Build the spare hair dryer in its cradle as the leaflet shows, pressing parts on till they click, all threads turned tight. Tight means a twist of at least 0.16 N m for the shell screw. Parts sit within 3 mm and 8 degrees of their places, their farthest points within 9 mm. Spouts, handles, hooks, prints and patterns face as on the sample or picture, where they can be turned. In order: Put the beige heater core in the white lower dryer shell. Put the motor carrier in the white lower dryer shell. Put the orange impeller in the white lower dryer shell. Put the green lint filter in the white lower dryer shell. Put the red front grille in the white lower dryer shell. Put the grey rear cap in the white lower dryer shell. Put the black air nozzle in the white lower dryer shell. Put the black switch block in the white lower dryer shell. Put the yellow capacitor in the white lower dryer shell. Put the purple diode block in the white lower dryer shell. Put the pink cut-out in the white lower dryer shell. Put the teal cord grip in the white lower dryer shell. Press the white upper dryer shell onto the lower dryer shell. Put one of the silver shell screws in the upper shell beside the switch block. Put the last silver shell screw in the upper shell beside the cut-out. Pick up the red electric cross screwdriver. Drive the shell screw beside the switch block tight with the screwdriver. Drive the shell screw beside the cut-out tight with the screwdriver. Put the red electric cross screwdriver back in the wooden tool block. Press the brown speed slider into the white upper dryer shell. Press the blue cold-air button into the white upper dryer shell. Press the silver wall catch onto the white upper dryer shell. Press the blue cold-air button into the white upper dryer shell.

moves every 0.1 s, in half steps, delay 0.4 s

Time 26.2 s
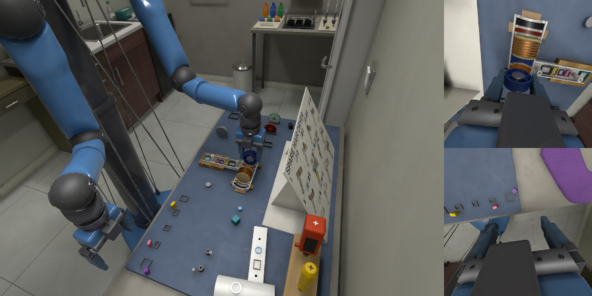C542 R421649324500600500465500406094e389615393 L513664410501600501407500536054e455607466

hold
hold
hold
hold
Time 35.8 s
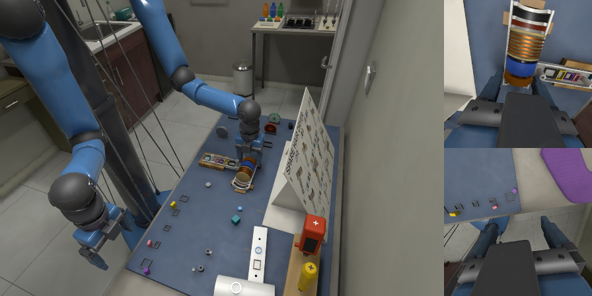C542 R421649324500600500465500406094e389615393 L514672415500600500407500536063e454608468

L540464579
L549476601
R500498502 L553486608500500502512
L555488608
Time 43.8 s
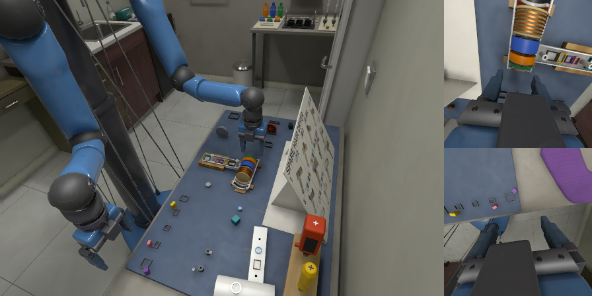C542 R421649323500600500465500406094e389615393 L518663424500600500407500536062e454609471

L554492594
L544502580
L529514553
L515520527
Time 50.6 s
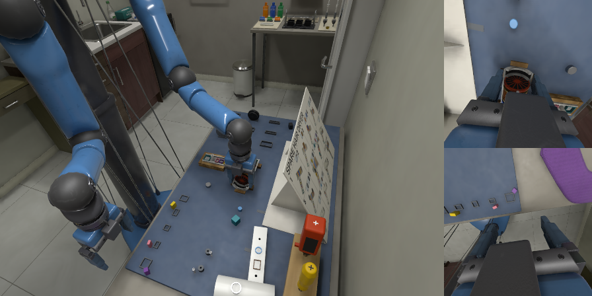C542 R421649324500600500465500406094e389615393 L504672390500600500407500536062e456601453

L482452585
L475474609
L472490622500500502512
L473494626
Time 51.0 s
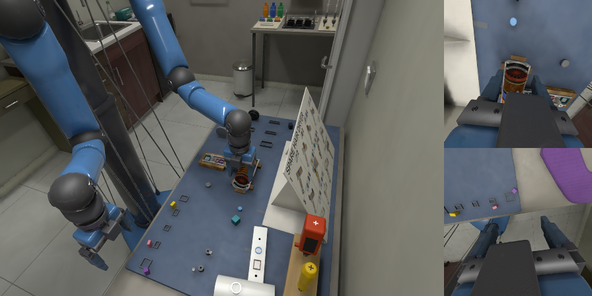C542 R421649323500600500465500406094e389615393 L504663393500600500407500536062e455603455

L473496624
L473496624
L473496624502500500500
L473496624
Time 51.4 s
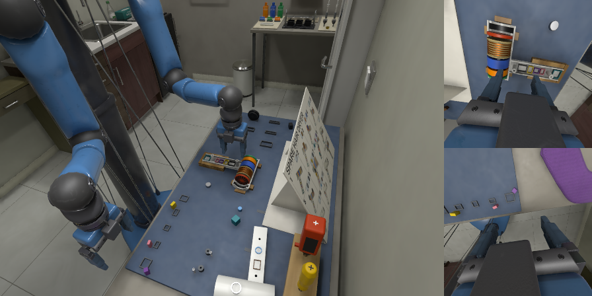C542 R421649324500600500465500406094e389615393 L498657417500600499407500536062e445611472

L473502618
L476510605
L482518578
L489526546
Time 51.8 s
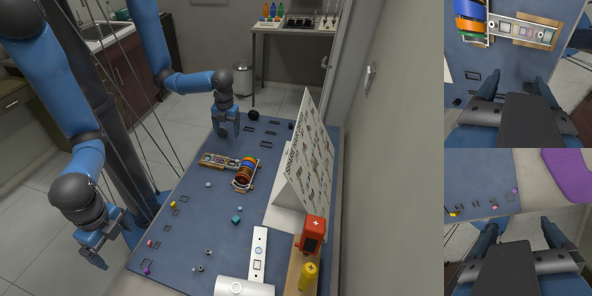C542 R421649324500600500465500406094e389615393 L492656444500600499407501536074e431615489

L495522522
L500510508
hold
hold
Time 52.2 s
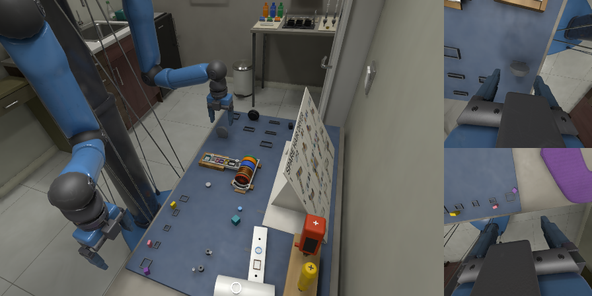C542 R421649324500600500465500406094e389615393 L487659464500600499407500536074e417614497

hold
hold
L500514500
L502530500
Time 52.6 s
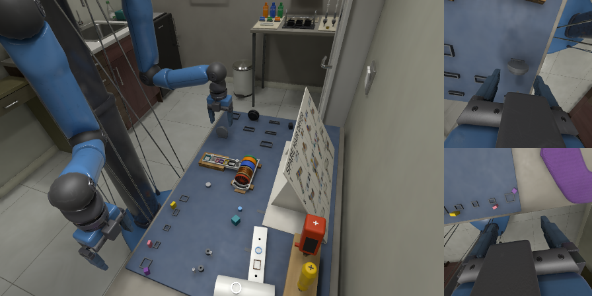C542 R421649324500600500465500406094e389615393 L487661466500600500407500536074e415614497

L502544500
L502550500
L500538500
L500518500500500500477
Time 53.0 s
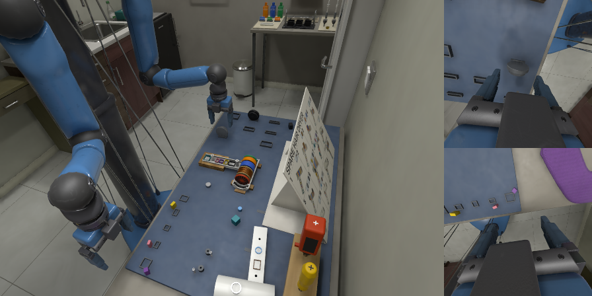C542 R421649324500600500465500406094e389615393 L487663466500600500407500536074e415614497

hold
hold
hold
L500500500
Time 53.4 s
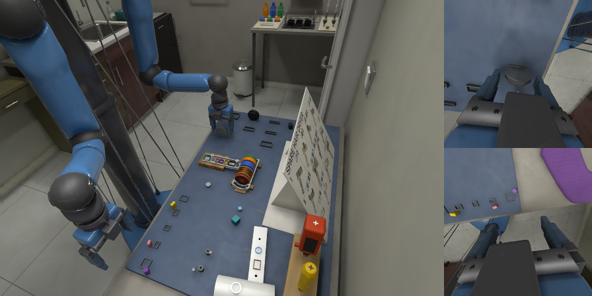C542 R421649324500600500465500406094e389615393 L488672466500600500407500536074e414614497

hold
L500496500
L501478496
L509462486500500500495
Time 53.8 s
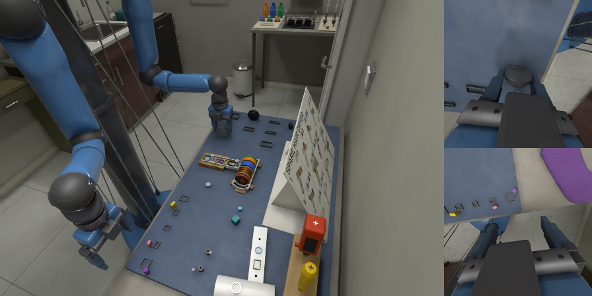C542 R421649324500600500465500406094e389615393 L488673466500600500407500536055e414614497

L530464454
L552472419
L562482400
L566488398
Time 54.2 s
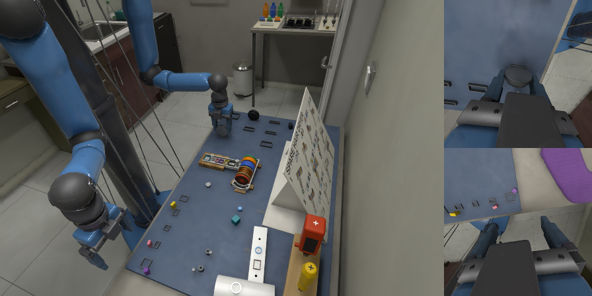C542 R421649324500600500465500406094e389615393 L488669465500600500407500536055e415614497

L566490398
L562492400
L554498411
L546508425
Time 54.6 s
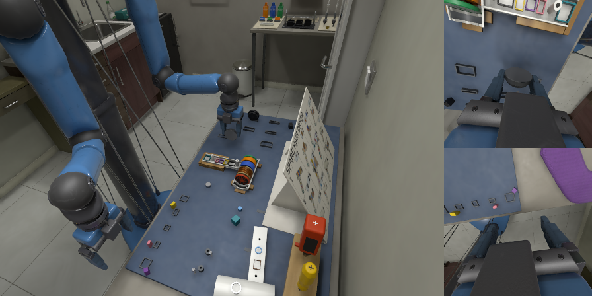C542 R421649324500600500465500406094e389615393 L500664447500600501407499536055e430615490

L531518451
L517524477
L506516492
hold
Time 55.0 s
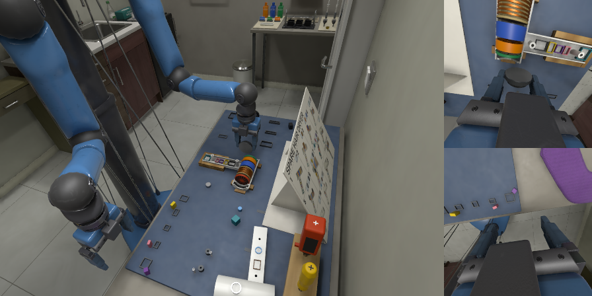C542 R421649324500600500465500406094e389615393 L513663426499600501407499536055e448611476

hold
hold
hold
hold
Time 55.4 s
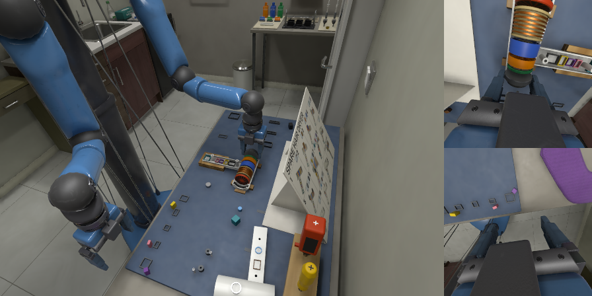C542 R421649324500600500465500406094e389615393 L516667421500600500407500536055e454609471

hold
L498504500
L499506502
L499510502
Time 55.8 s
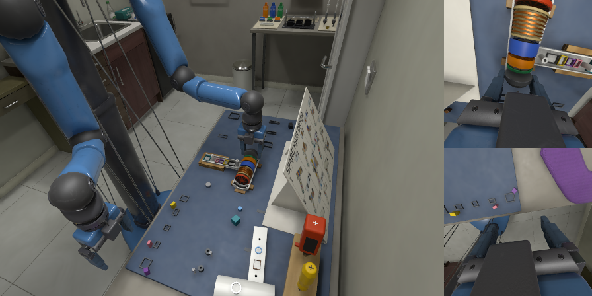C542 R421649324500600500465500406094e389615393 L516667421500600500407500536055e454609471

L498516500
L500518500
L500514500
L500508500
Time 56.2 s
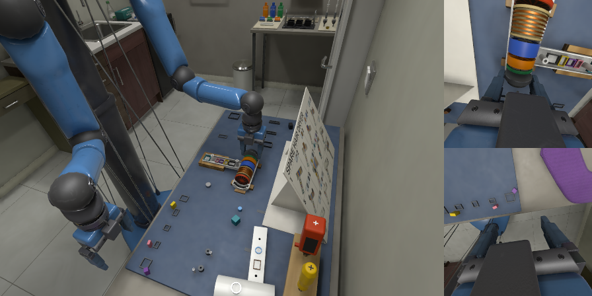C542 R421649324500600500465500406094e389615393 L516668421500600500407500536055e454609471

hold
hold
L500500500500498500510
L500500500500498500508
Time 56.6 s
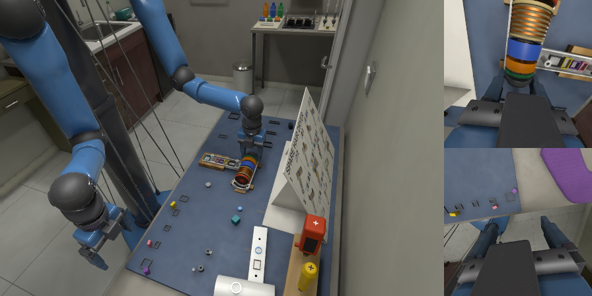C542 R421649324500600500465500406094e389615393 L516672421500600500407500536055e454609471

hold
hold
hold
hold
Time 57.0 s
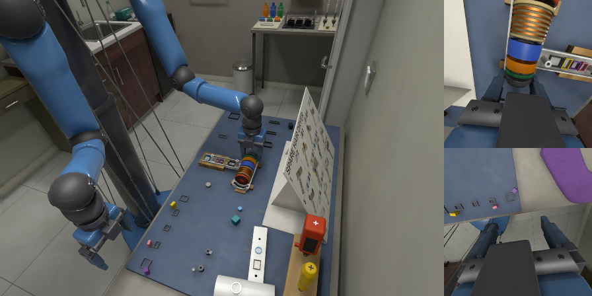C542 R421649324500600500465500406094e389615393 L516672421500600500406500535055e454609471

L500490500
L500470500
L501458520
L505458556
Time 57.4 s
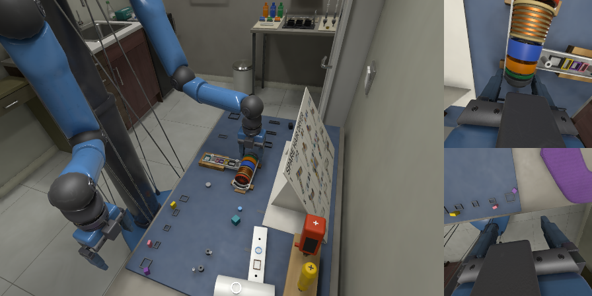C542 R421649324500600500465500406094e389615393 L516672421500600500406500535063e454609471

L509468586
L511478604
L513486612500502500511
L515488612
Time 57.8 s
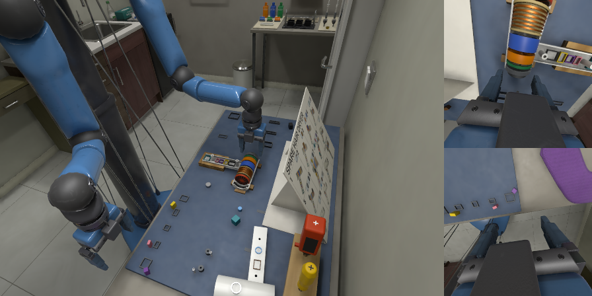C542 R421649323500600500465500406094e389615393 L516665425500600500406500535063e453609472

L512488610
L512488610
L513490612
L515490612
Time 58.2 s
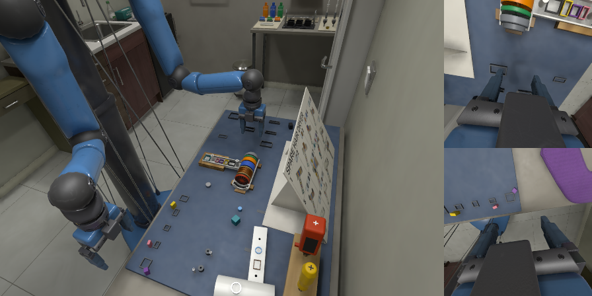C542 R421649324500600500465500406094e389615393 L519660448500600499407500536063e448612481

L513494604
L512504590
L508514566
L505522536
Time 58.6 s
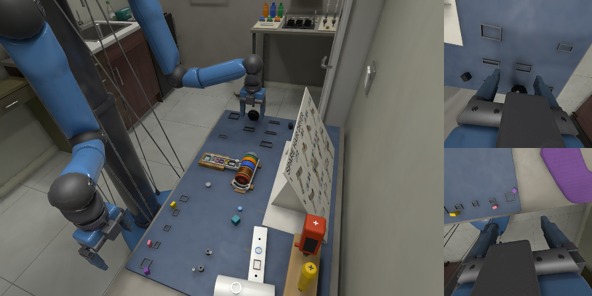C542 R421649324500600500465500406094e389615393 L522658472500600499407500536074e445613488

L501518514
L501508504
hold
L500500500
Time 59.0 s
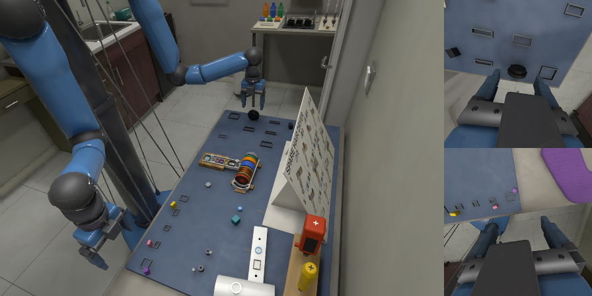C542 R421649324500600500465500406094e389615393 L524659490500600499407500536074e445613491

hold
hold
hold
L502512500
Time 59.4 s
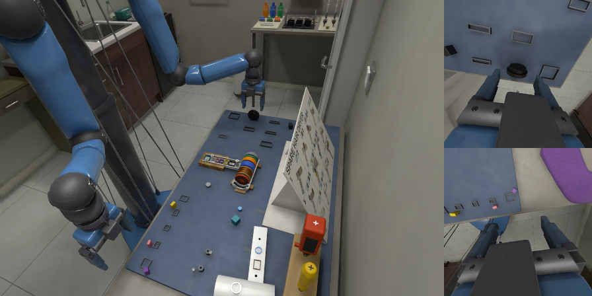C542 R421649324500600500465500406094e389615393 L524661491500600500407500536074e445614492

L502528500
L502544500
L500552500
L500538500
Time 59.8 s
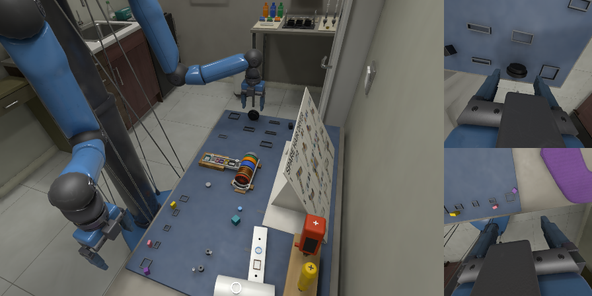C542 R421649324500600500465500406094e389615393 L524662491500600500407500536074e444614492

L500518500500500500478
hold
hold
hold
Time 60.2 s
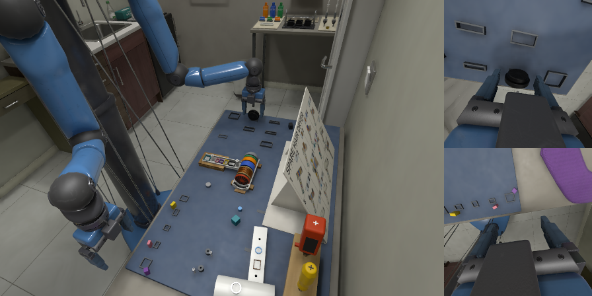C542 R421649324500600500465500406094e389615393 L524671491500600500407500536074e444614492

hold
hold
L500496498500500500495
L499478494
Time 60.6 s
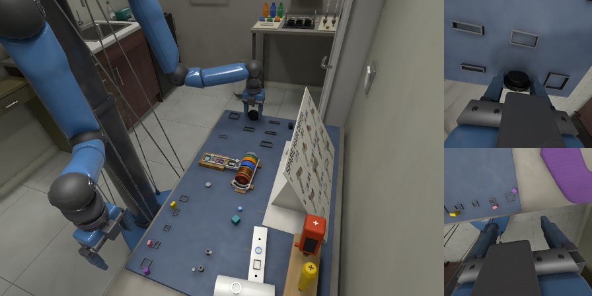C542 R421649324500600500465500406094e389615393 L524673491500600500407500536055e444614492

L496458484
L487454446
L479460406
L476466386
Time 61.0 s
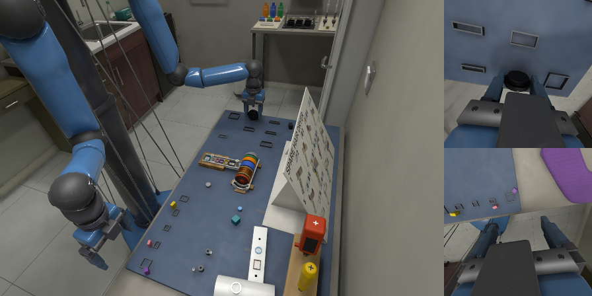C542 R421649324500600500465500406094e389615393 L524672491500600500407500536055e444614492

L475472381500500500500
L475474381
L475474382
L475474382
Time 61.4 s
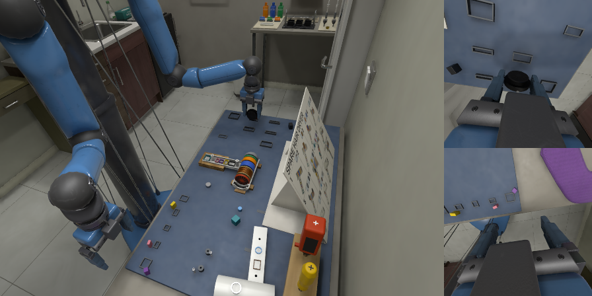C542 R421649324500600500465500406094e389615393 L521662476500600500407500536055e443614490

L475474382
L477472380
L475474381
L475474381
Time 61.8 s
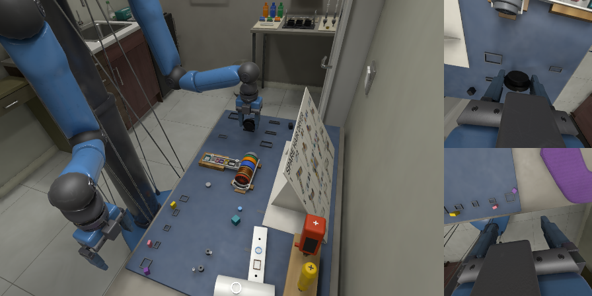C542 R421649324500600500465500406094e389615393 L516657449500600501407500536055e444613484

L475474381
L475474381
L476480384
L479506398
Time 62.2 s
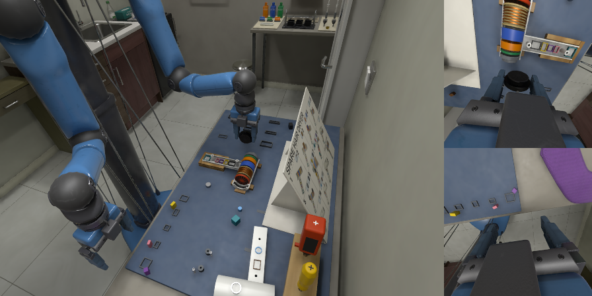C542 R421649324500600500465500406094e389615393 L510651423500600501407500536055e450611474

L484536419
L491562453
L495574481
L499562496
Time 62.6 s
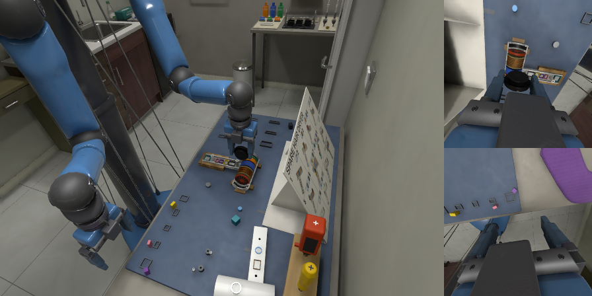C542 R421649324500600500465500406094e389615393 L505646397500600501407500536055e455604459

L500542502
L500522502
hold
hold
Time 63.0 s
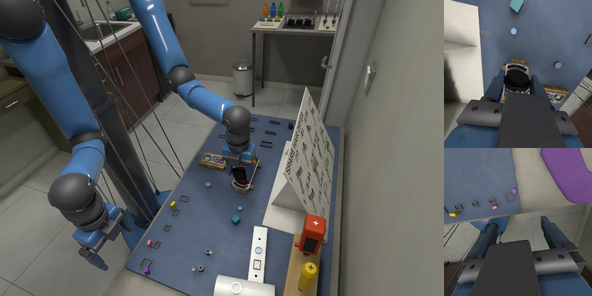C542 R421649323500600500465500406094e389615393 L503660388500600501407500536055e456601452

hold
hold
hold
hold
